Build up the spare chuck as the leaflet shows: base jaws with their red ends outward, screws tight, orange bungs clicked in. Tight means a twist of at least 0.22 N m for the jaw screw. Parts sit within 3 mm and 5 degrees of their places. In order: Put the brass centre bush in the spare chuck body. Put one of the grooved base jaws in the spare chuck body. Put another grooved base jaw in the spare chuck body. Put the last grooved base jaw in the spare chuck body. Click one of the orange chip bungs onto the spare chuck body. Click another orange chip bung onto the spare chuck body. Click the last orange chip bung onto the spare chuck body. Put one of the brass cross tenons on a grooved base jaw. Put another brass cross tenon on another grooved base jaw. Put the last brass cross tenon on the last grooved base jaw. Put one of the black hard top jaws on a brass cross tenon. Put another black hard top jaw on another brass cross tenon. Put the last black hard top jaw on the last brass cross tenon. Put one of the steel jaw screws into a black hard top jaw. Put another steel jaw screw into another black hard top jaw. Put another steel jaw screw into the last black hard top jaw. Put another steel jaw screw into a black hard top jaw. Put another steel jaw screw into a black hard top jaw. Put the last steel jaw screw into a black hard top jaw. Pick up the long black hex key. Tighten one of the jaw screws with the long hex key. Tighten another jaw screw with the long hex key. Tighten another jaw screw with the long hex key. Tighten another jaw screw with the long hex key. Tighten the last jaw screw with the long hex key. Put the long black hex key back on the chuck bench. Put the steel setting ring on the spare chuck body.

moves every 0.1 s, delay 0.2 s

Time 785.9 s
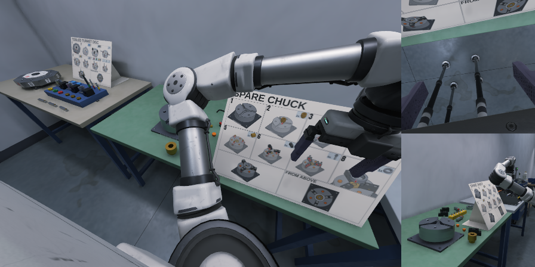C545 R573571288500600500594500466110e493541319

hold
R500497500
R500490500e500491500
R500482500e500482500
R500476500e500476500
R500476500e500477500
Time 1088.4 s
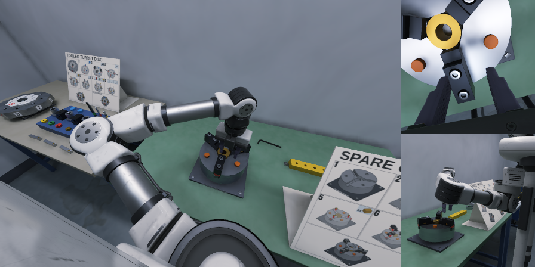C545 R530609327500600502594501467046e443560299

R521499521503443500500e527490518
R521500521503443500500e528494519
R521502521503443501500e529499520
R521502520503443502500e531500520
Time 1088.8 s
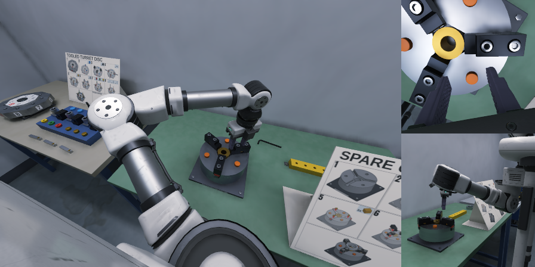C545 R540608336496600505589501546046e455551306

R521504519502443502500
R522505520501443502500
R523507521501443502500
R524508521500444502500
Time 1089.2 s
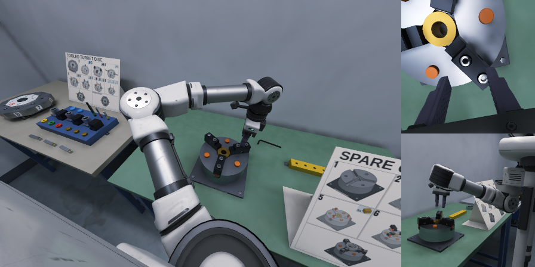C545 R548610344490599502527501596046e468550314

R524510522500444502500
R525513523499443502500
R527515524499443501500
R529517525499443501500
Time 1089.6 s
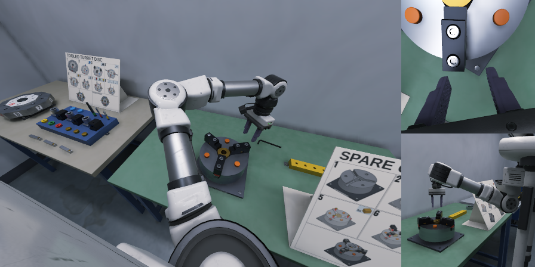C545 R558613353488599492449500586046e482548320

R531519527498443501500
R533521530498443500500
R535524533498444500500
R536525535498444499500
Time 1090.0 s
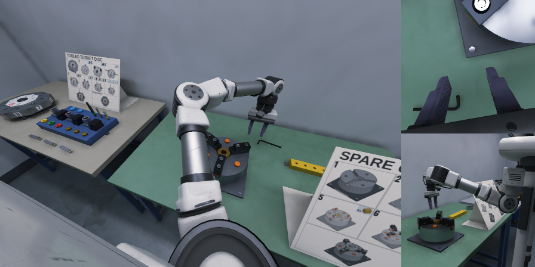C545 R570620363496598483402500521046e495553325

R538528536498444499500
R537529537499447498500
R531524531500458498500
R522517523500471499500
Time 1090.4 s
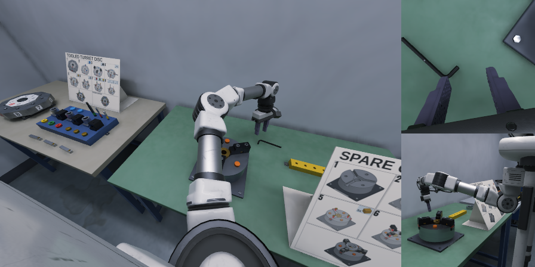C545 R584630378511598482417499444046e510562328

R511509512500484499500
R504504504
hold
hold
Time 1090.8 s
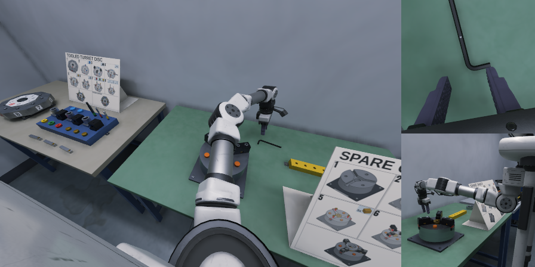C545 R594638387519597488450499413046e521569329

hold
R504503498501500500480
R508508495
R515515491
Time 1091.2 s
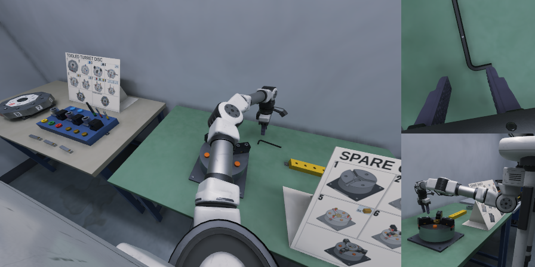C545 R594638388520597489451500413046e520569329

R519520489
R521523488
R517523490
R511520494
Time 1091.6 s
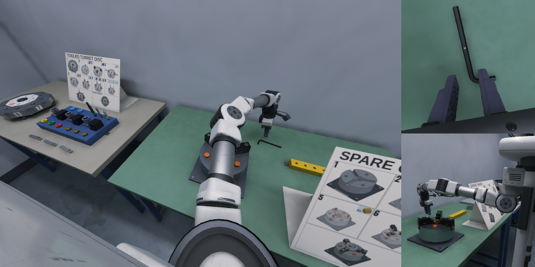C545 R599643384520597489451500413026e523571329

R506517497
R502515499
R501513500
R500510500
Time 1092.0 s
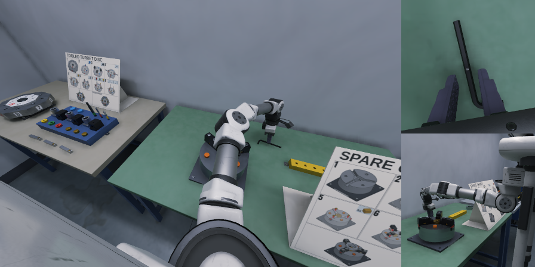C545 R604652382520597489451500413026e527576328

R500507500
hold
hold
R500501500
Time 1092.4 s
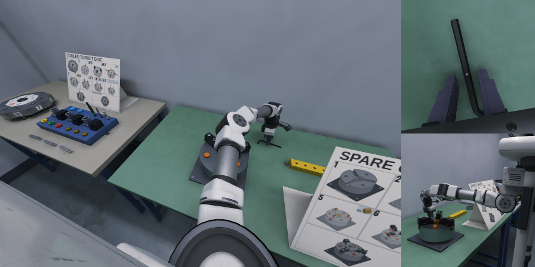C545 R605656381520597489451500413026e527578328

hold
R500501500500500500474
hold
hold
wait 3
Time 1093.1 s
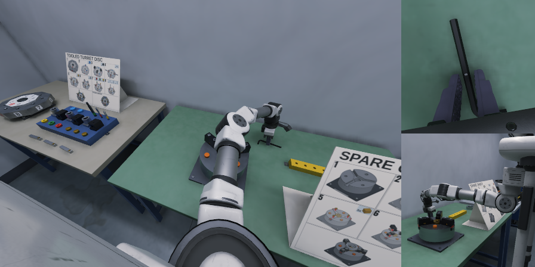C545 R605656381520597489451500413011e527578328

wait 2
R500498500
R500493500
R500481500
R500469500500501500500
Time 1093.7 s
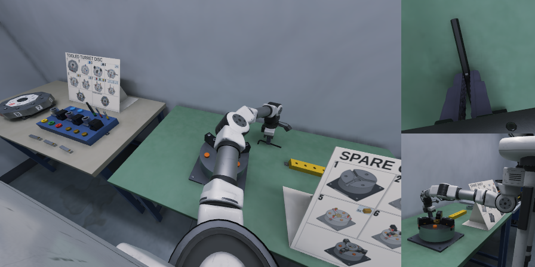C545 R604656381520597489451500413008e527578328

R499463499500505500500
R498464498500512501500
R496475495500526501500
R495486493501539501500
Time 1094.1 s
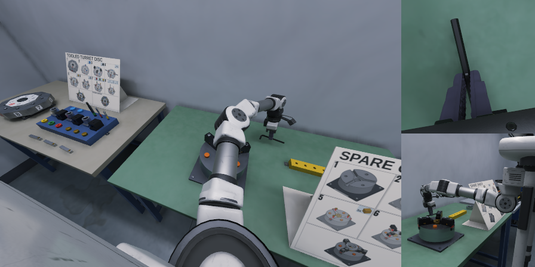C545 R604644381519598489447501415008e526573328

R497495489503548502500
R501498488505552503500
R507497486507554503500
R511496487510554501500
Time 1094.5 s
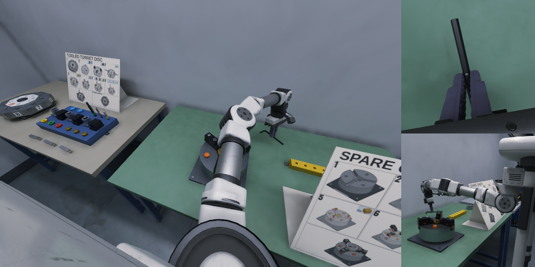C545 R603638378509598483409501458008e530571327

R514495487512553499500
R516494489514552496500
R518492490515551492500
R519491490515551488500
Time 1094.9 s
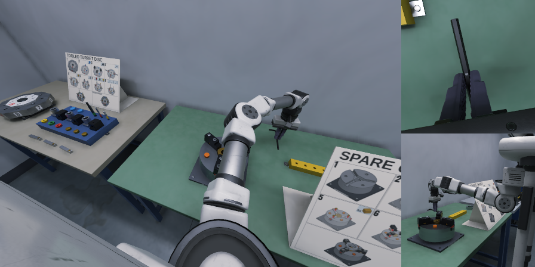C545 R608636373499600496405500532008e533568326

R519490491514550483500
R518490492513549479500
R514488494509547475500
R511487495505546472500
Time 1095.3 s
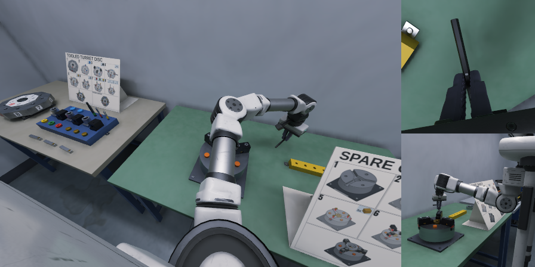C545 R616633369521597512451500587008e522563328

R506486498501544470500
R501486499497541470500
R497489501495532476500
R496493501495522483500
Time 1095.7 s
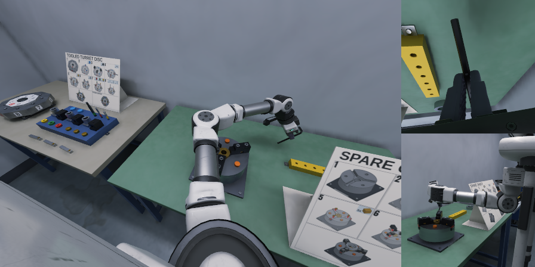C545 R620627367559580491514500599008e505578330

R498496500497511492500
R500499499499504497500
hold
hold
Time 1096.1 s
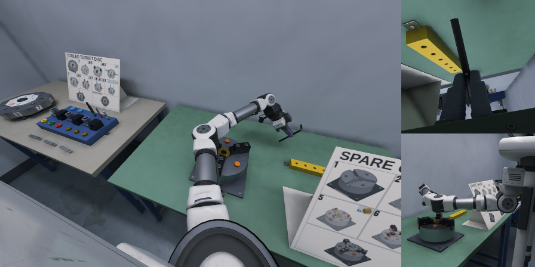C545 R618625367569566470541500591008e505592330

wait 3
R500499501
hold
hold
R500500500
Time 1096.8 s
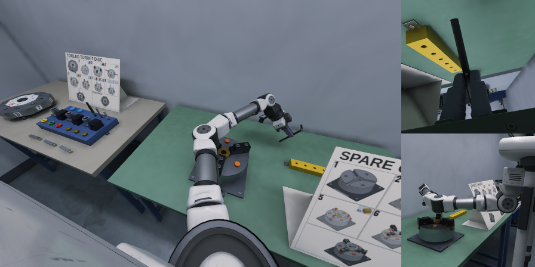C545 R619625367569566470541500591008e506592330

hold
Re499492501
Re497478502
Re498469503
R500500500e501467501
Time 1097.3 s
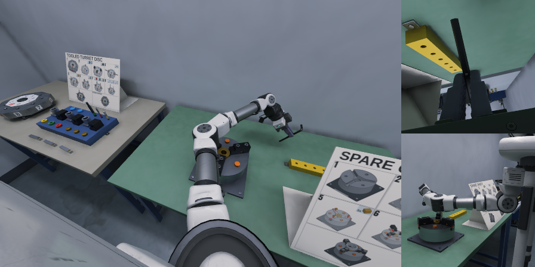C545 R619625367569566470541500591008e506591330

Re504468500
R500499499e504468499
Re507465498
Re510463497
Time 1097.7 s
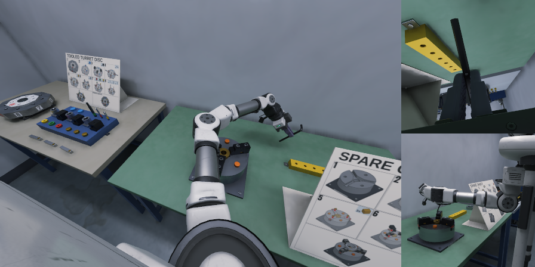C545 R619625367569566469541500591008e506580330

Re511471496
Re513472495
Re514476495
hold
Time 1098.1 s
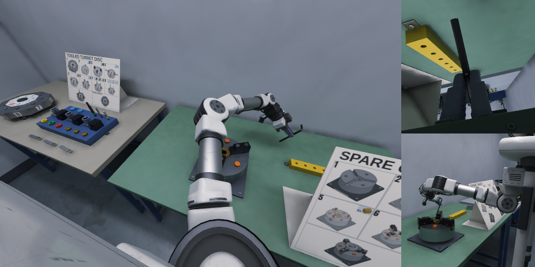C545 R619624367569566470541499591008e509566329

hold
hold
B501499500
R500500500 B502495500
B504488500
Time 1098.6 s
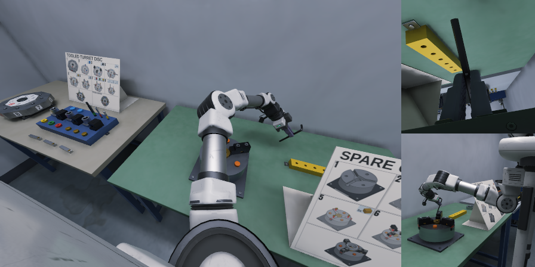C545 R619624367569566470541499591008e512559328

B507480500
B510473500
B512467500
B513463501
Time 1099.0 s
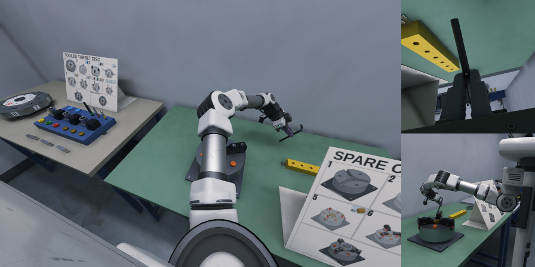C545 R619624367569566470541499591008e511560328

B514460501
B514460501
B514461500
B513463500
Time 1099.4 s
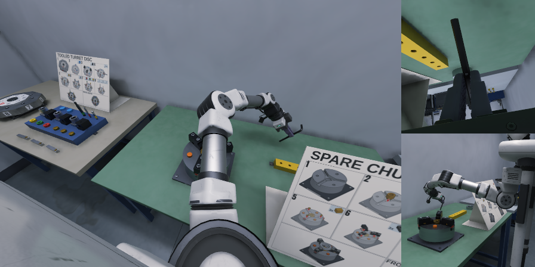C545 R619624367569566470541499591008e510560328

B511467500
B509473500
B507480500
B504488500
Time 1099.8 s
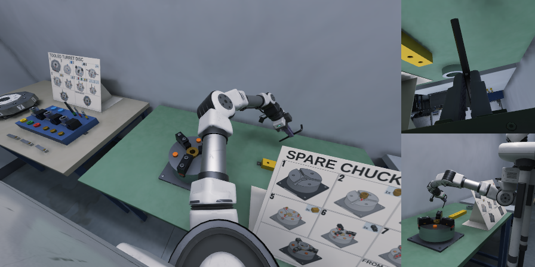C545 R618625367569566470541499591008e510560328

hold
hold
hold
hold
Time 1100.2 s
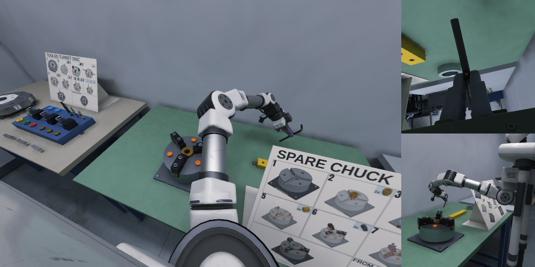C545 R619625367569566470541499591008e512560328

hold
hold
hold
hold
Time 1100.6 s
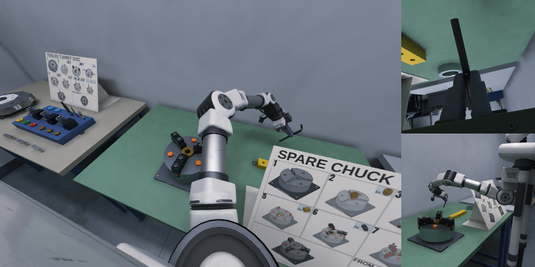C545 R619624367569566470541499591008e512560328

R490503497500504499500
R480506492499510498500
R476507481494519492500
R483505470489527487500
R499502459483529482500
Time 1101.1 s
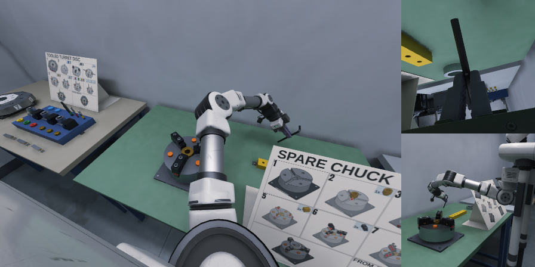C545 R615626366568565465546499589008e509561328

R513497454480526480500e531550502
R516497459481518483500
R511497471486511488500
R505498485492505494500
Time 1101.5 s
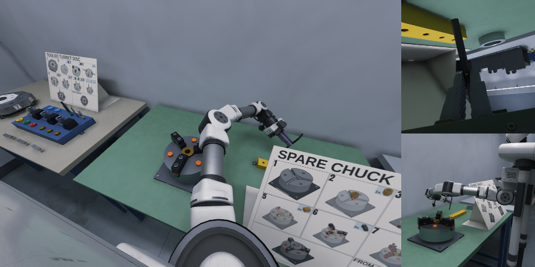C545 R613626350561539431575501566008e514579330

hold
R500500499
hold
hold
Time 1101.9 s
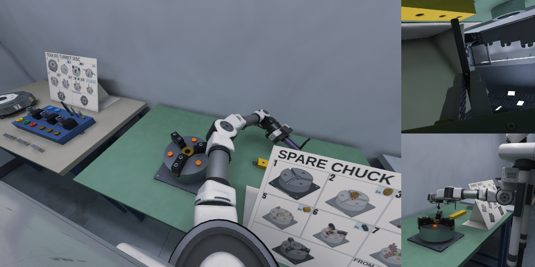C545 R616625343556523421582500558008e519587330

hold
hold
hold
R500500499
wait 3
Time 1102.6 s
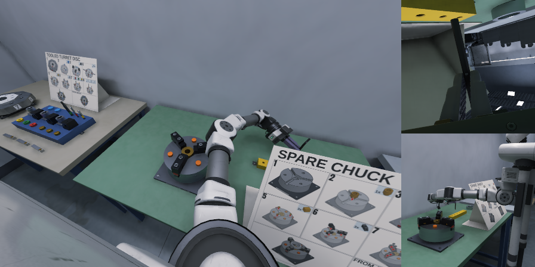C545 R616626342556523421581500558008e519587330

R497501493
R493502485
R488503479
R486504476e472493502
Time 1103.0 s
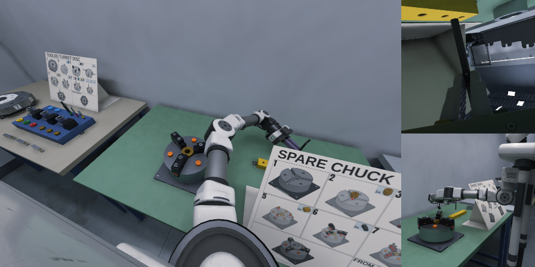C545 R615626340556523421581500558008e517587330

R489506480e479496501
R493507487e488498500
R496509495
R498509499
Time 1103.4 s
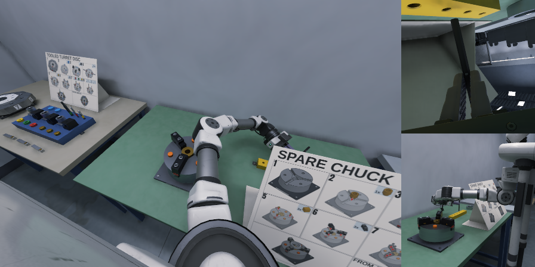C545 R611628332557523421581500558008e507584330

R499508500
R500506500
hold
hold
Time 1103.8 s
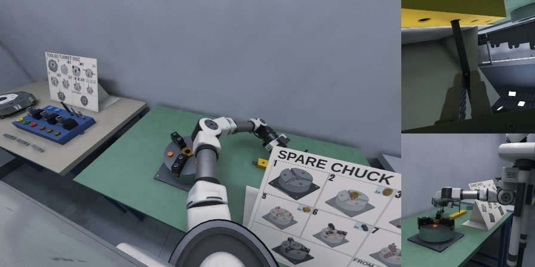C545 R610632331556523421581500558008e506586330

hold
R500504500
R500508500
R500510500
R500509500
